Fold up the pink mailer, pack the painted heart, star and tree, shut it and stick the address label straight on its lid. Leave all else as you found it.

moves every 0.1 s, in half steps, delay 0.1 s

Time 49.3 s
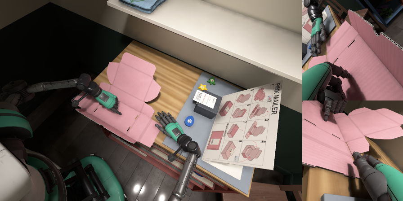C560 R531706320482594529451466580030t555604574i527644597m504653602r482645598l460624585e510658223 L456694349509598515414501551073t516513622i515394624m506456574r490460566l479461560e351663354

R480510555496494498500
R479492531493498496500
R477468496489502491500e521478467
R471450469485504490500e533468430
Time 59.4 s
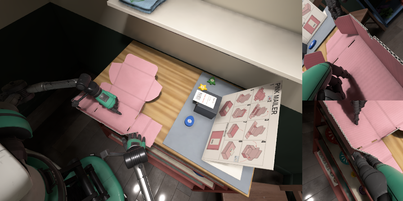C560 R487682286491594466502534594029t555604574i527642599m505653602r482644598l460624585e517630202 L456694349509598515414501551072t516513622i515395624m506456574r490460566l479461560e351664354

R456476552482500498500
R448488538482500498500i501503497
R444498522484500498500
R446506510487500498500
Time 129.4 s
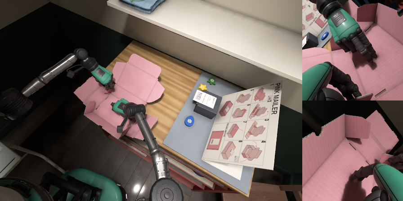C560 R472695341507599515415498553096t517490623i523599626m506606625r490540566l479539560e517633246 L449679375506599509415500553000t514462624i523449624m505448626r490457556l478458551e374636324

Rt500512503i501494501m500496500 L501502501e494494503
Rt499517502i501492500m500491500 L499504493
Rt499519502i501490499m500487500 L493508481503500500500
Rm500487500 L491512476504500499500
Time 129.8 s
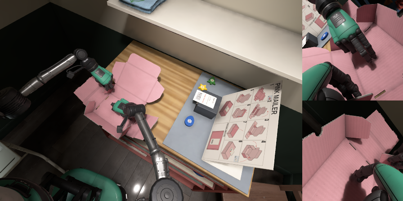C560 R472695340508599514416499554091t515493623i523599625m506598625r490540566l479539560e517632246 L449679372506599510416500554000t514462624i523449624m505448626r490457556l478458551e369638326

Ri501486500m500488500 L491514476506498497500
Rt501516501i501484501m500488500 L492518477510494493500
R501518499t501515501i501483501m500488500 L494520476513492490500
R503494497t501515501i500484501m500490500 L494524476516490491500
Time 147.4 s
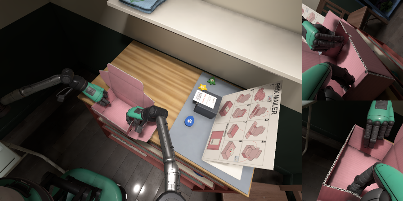C560 R486690324487598484422500562000t515540623i523551624m508554626r490543556l481534570e520632237 L444686357521594527417502556028t515471624i523427626m506428625r490460566l478461559e341652326

Lt500497500
Lt500496500
hold
Lt500496500
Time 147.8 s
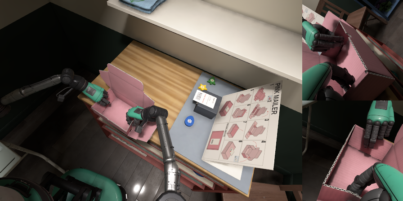C560 R486690324487598484422500562000t515540623i523551624m508554626r490543556l481534570e520632237 L444686357521594527417502556024t515467624i523427626m506428625r490460566l478461559e341652326

Lt501494498i500505499m500503499
Lt502481492i499512497m500510497r500500497l501500498
Lt504469485i498519495m499516494
Lt504468483i498519494m499515494r500500497l501500497
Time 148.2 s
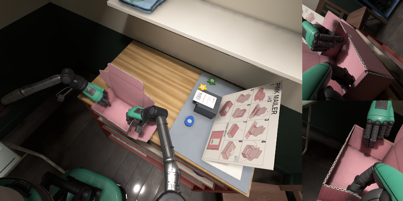C560 R486690324487598484422500562000t515540623i523551624m508554626r490543556l481534570e520632237 L444686358520594527417502556017t515463623i523430625m506432624r490460565l479461558e341652326

Lt504469484i498518495m499515494r500500497
L501500499r500500497l500500498
Lr500500497l500500498
Lr500500497l500500498
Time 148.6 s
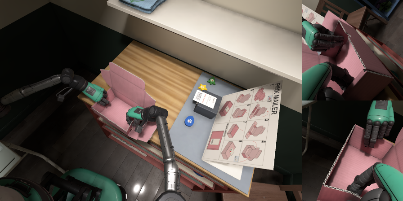C560 R486690324487598484422500562000t515540623i523551624m508554626r490543556l481534570e520632237 L444686358521594527417502556014t515462623i523432625m506434624r490460561l479460555e341652326

hold
L501498499499500499500i499514495m500512495r500499497l500499498
L500498500499500496500
L500498500496500493500
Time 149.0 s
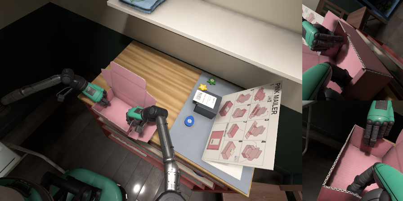C560 R486690324487598484422500562000t514540623i523550624m508555626r490543556l481534570e520632237 L444686358521594527417503556009t515460622i523435624m506436623r490460558l479460553e340653326

L500498500495500491500t504471485i498513496m500512496r499499499l500499498
L500498500495500491500
L500498500495500491500
L500498500493500493500t504475487i499514496m499514495r500498499
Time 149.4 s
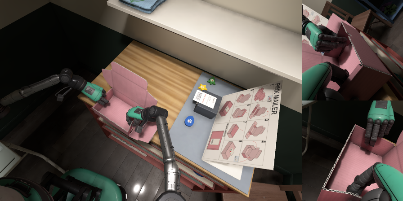C560 R486690324487598484422500562000t514540623i523550624m508555626r490543556l481534570e520632237 L444686358527593524418510556004t515455621i523437624m506437623r490459557l478459551e339655325

L500498500495500494500
L501498499496500493500t504477489i499512496m499513495
L500498500495500491500t503483493i498508498m500509497
L500498500496500493500t503481491i498508497m500510496
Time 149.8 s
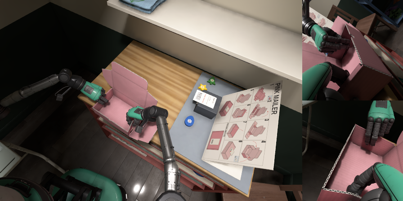C560 R486690324487598484422500562000t514540623i523550624m508555626r490543556l481534570e520632237 L444686358532593520418516555004t514456622i524438624m506437624r490457556l478459551e338656325

L500498500497500497500t504478489i498510496m500512494
Lt503483492i499508497m499510495
hold
hold
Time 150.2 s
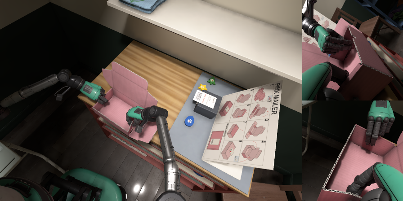C560 R486690324487598484422500562000t514540623i523550624m508555626r490543556l481534570e520632237 L444686358534592518419519555004t514456622i523438624m506437624r490457556l478459551e338657324

L501506499503500503500t504482492i499509497m500511495
L501514499505500509500t504479489i499511496m500513494e501490504
L503518497507500510500t505475487i498513495m500514493
L503522497507500510500t505474486m499514493
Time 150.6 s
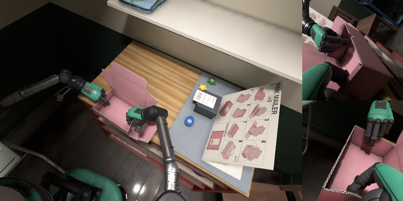C560 R486690324487598484422500562000t514540623i523550624m508555626r490543556l481534570e520632237 L444687358530593522418514555004t515456622i523438624m507437623r490457556l478459551e338655325

L503528497507500513500i498513495
L501534499507500513500
L501534499t506472484m499513495
L500534500
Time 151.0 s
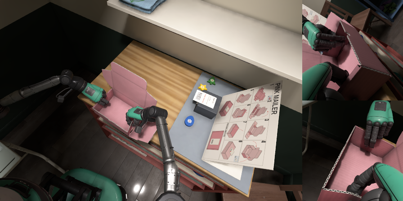C560 R486690324487598484422500562000t514540623i523550624m508555626r490543556l481534570e520632237 L444688358525593527417507556003t513456622i523438624m506438623r490457556l478459551e339654326

hold
hold
Rt503510497i499496499m499495498l501500501 L500524500
Rt501500500i500499500m500499500l500501500 L500518500
Rt500499500i500501500m500501500l500500499 L501516501
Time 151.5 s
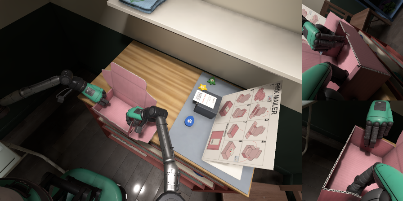C560 R486690324487598484422500562000t514539624i523550625m508555627r490543556l481534570e520632237 L444688358525593526417506556003t513456621i523438624m505437623r490457556l478459551e339654326

R503502500501500499500t500499500i500502500m500502500l500500499
R508494503510498490500t500499500i500503500m500503500l501500500 L501518499
R517486506522496482500t500498500i500504500m500503500r500500501l501500500
R521482508526496478500t501491500i500510500m499509499r500499502l500501497
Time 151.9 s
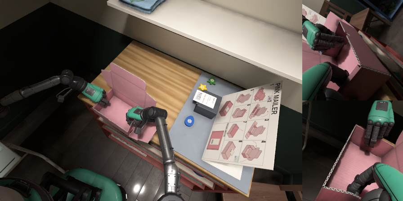C560 R488689325494599492421500561004t513537624i523553624m509558627r490543556l480534569e520631234 L444688358525593526417506556003t513456622i523438624m505437623r490457556l478459551e339654326

R518484508526496478500t501485501i501516501m499513499r500498506l500502495
R504488516523496481500t501486501i501515501m498512499r500499504l500503494
R488490522520498484500t501493501r500499503
R478492526517500486500t501498500i500504500m499502500r500498503l500503496
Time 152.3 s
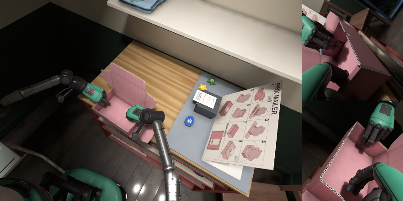C560 R489686328508599509419501559034t515522625i524570625m507571625r490541561l479537563e521630231 L444688358525593526417506556003t513456622i523438624m505437623r490457556l478459551e339654326

R478490523516500491500r500498504l500502497e498488507
R488470511509500495500 L500518500
R500446494t499500499r500500502
R515434481501500504500l500500499
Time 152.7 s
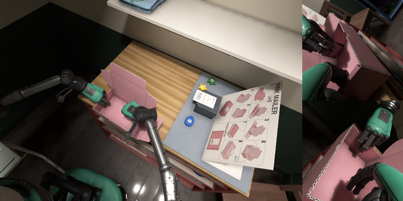C560 R486679330513598516419501559034t516522624i524571625m506571625r490539565l479539561e521627230 L444688357525593526417506556003t514456621i523438624m505437623r490457556l478459551e339653326

R528432471500498511500r500501501
R559438455499498523500r500501501
R587448440499496534500r500501501
R598460432499496540500t500500501
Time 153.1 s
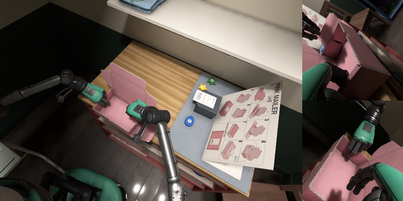C560 R497666321498599517419489558034t515522624i524571625m506571625r490540566l479539560e522627219 L444688357525593526417506556003t514456621i523438624m505437623r490457556l478459551e339653326

R598470432499496537500
R595490438502498528500
R589514443502498520500
R582532447504498513500 Lt505473485
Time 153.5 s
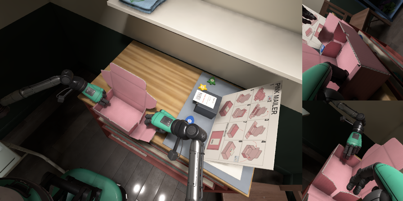C560 R516663307477596518423471556034t515522625i524571625m506571625r490540566l479539560e522629210 L444688357525593526417506556003t514456621i523438624m505437623r490457556l478459551e339653326

R572542454504500510500
R545556472507500513500
R519564491511500514500
R504546502
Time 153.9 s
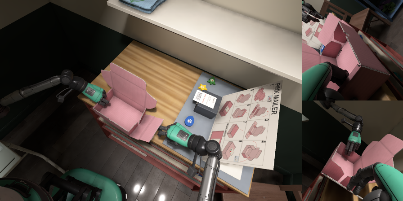C560 R525673301468592524426460554034t515522625i524571625m506571625r490540566l479539560e521631208 L444688357525593526417506556003t513456621i523438624m505437623r490457556l478459551e339653326

hold
hold
R501500501499500501500
hold
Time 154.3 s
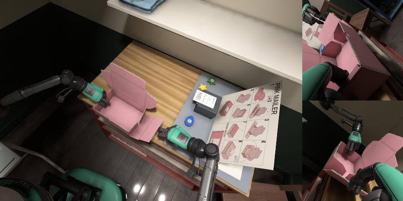C560 R525675301467591524426459554034t515522625i524571625m506571625r490540566l479539560e521632208 L444688357525593526417506556003t513456621i523438624m505437623r490457556l478459551e339653326

hold
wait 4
Re499508499
hold
Re497510497
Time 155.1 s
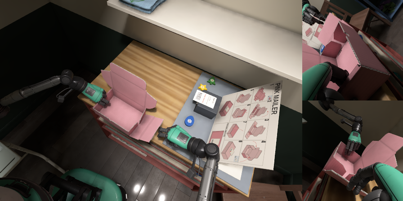C560 R525675301467591524426459554034t515522625i524571625m506571625r490540566l479539560e521633208 L444688357525593526417506556003t513456621i523438624m505437623r490457556l478459551e339654326

Re497514500
hold
Re497512497
hold
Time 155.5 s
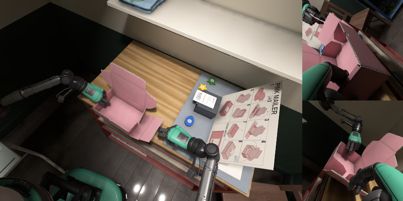C560 R525675301467591524426459554034t515522625i524571625m506571625r490540566l479539560e521635208 L444688357525593526417506556003t513456621i523438624m505437623r490457556l478459551e339654326

Re499518501
Re497522500
Re497522500
Re497522500
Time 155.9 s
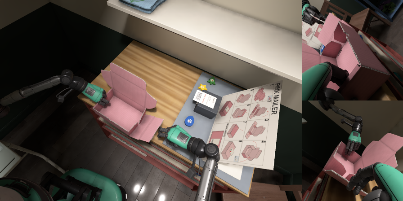C560 R525675301467591524426459554034t515522625i524571625m506571625r490540566l479539560e521639208 L444688357525593526417506556003t513456621i523438624m505437623r490457556l478459551e339654326

R501500501e496526501
Re496524501
R503502500
hold
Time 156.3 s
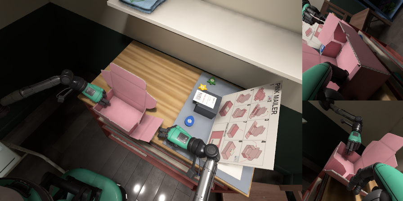C560 R525675301467591524426459554034t515522625i524571625m506571625r490540566l479539560e520643208 L444688357525593526417506556003t513456621i523438624m505437623r490457556l478459551e339654326

hold
hold
R490524515510500513500
R478546529519498526500
R469538534519498526500
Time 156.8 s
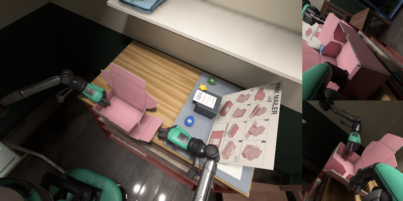C560 R523678303461588528429452551034t515522625i524571625m506571625r490540566l479539560e519648210 L444688357525593526417506556003t513456621i523438624m505437623r490457556l478459551e339654326

R464510534515498522500
R452494534509498516500
R447486537505498511500i500501500m500506502e493526510
R449476537505500509500m500504501e491526508
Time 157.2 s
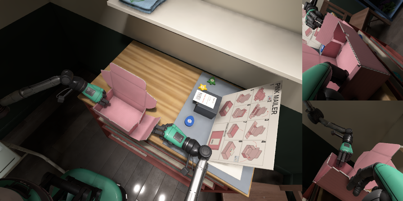C560 R515678310448577537437436544034t515522625i524571625m506570625r490540566l479539560e517655213 L444688357525593526417506556003t513456621i523438624m505437623r490457556l478459551e339654326

R452474534504500507500
R452478534504500507500
R452486534505500506500
R454496533503500503500
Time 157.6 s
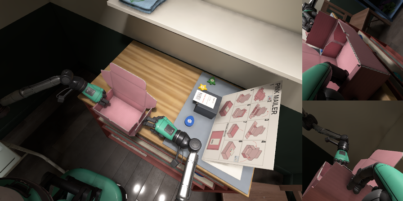C560 R504673317444572540441431542035t515522625i524572625m506573626r490540566l479539560e516659215 L444688357525593526417506556003t513456621i523438624m505437623r490457556l478459551e339653326

R457504530499500499500
R461510526495500494500m500499500
R467516523492500488500
R474518522485500478500
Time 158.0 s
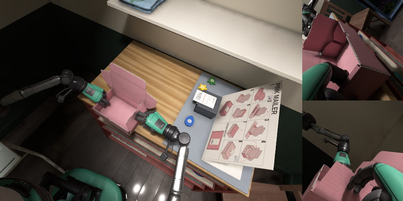C560 R495674322445574538439433543035t515522625i524571625m506573626r490540566l479539560e515660218 L444688357525593526417506556003t513456621i523438624m505437623r490457556l478459551e339653326

R481520518480502470500m500499500
R485520517480504464500
R487522518484506460500
R490522515491508459500
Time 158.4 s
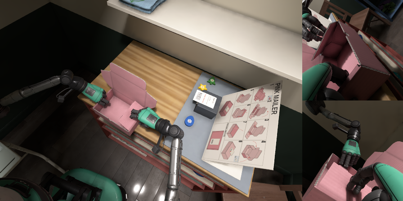C560 R492678325464589528427455551035t515522625i524572625m506572625r490540566l479539560e517656222 L444688357525593526417506556003t513456621i523438624m505437623r490457556l478459551e339653326

R491524511496508460500i499499500
R493526507500508459500e509476492
R493528504501506458500
R493528501504506458500
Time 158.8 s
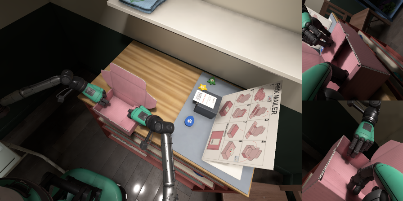C560 R491683327495596527420480556035t515522625i523572625m506572625r490540566l479539560e519652221 L444688357525593526417506556003t513456621i523438624m505437623r490457556l478459551e339654326

R494530500504504461500
R497520500504502475500
R501510501i501498501
hold
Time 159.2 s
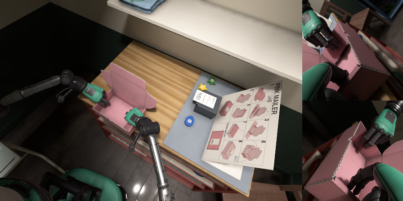C560 R490687327517594530418496557035t515522625i523572625m506571625r490540566l479539560e519650220 L444688357525593526417506556003t513456621i523438624m505437623r490457556l478459551e339654326

Ri501497500
hold
hold
R506502500t500504500i500496500m500497500
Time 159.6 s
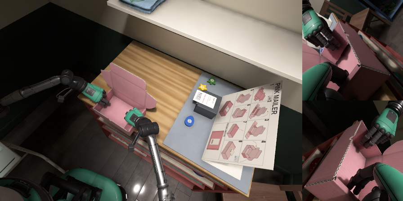C560 R490687327517594530418496557035t515522625i524572626m506571625r490540566l479539560e519651220 L444688357525593526417506556003t513456621i523438624m505437623r490457556l478459551e339654326

R507502499t500507500i500497500m500495500
R507504496499498499500m500495500
R507502496t500506500i499498499m500499500
R509502497499498499500t500505499
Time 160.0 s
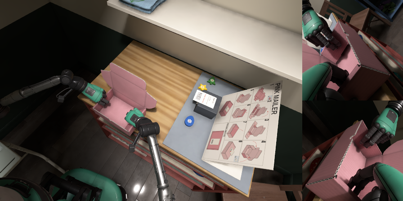C560 R491688327517594530418497557027t515528625i524572626m506569626r490540566l479539560e519650219 L444688357525593526417506556003t513456621i523438624m505437623r490457556l478459551e339654326

R509502497t500505499
R507500499500498500500t500505499
R506500497500498500500t500503500i500498500
R506500497t500498500
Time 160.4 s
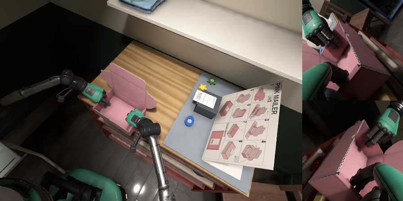C560 R492688326517594530417497556024t515533624i524573626m506571626r490540566l479539560e519650219 L444688357525593526417506556003t513456621i523438624m505437623r490457556l478459551e339654326

R509500497500498500500t501511496i499491498m500491497r500500499l500501499
R509502497499498499500t503524490i498484496m499484494r500500497l501500497
R509502497t504533484i498479494m499480492l501500497
Rt504528485m499482492r500500497l501501497
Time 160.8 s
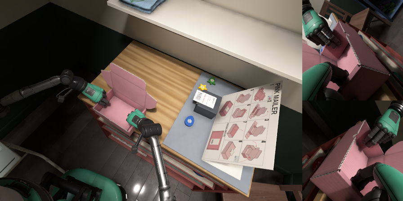C560 R492688325517594530416498555016t516538622i523569625m506568625r490540564l479539558e519649218 L444688357525593526417506556003t513456621i523438624m505437623r490457556l478459551e340654326

Rt504528486m500481492r500500497l501500497
Rr500500497l501500498
Rt503527486m499481492r500500497l500500498
Rr500500497l500500498
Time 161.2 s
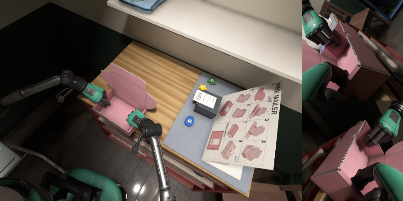C560 R493688325517594530416498555015t516539622i524569625m507568625r490540561l480539555e519649218 L444688357525593526417506556003t513456621i523438624m505437623r490457556l478459551e340654326

hold
Rr500501498l500501498
R503500500500500500500
R506500500503500503500
R506498500503500506500r499501499l500501499
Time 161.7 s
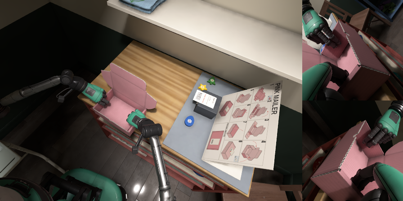C560 R493688325516594531416496555014t516539622i524569625m506567625r491541557l479540552e519649218 L444688357525593526417506556003t513456621i523438624m505437623r490457556l478459551e340654326

R506498500504500507500
R506498500505500509500
R506498500505500509500i498482494r500501499l500501499
R504496502504500507500
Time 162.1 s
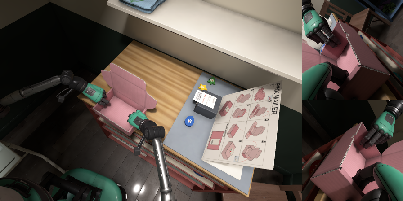C560 R493688325511594534417490554011t516541622i524567625m506566625r490542557l478541551e519649216 L444688357525593526417506556003t513456621i523438624m505437623r490457556l478459551e340654326

R503496500507500507500
R503498500505500509500t503527487i498485496m499483493r500501500
R501498501505500509500
R500498503505500509500
